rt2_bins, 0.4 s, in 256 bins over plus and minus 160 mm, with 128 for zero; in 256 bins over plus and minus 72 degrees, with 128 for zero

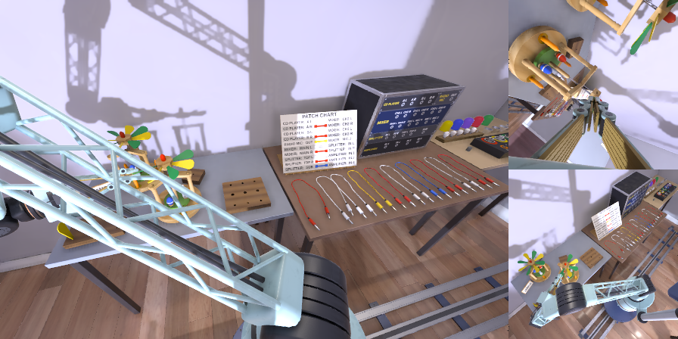R 714 -4 252, -18 -98 -10, 47 -18 87, 1. Base. Camera 33 143 721, 48 -60 -64, -78 -62 0

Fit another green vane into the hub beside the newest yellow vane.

0 108 130 128 128 128 150 255 128 128 128
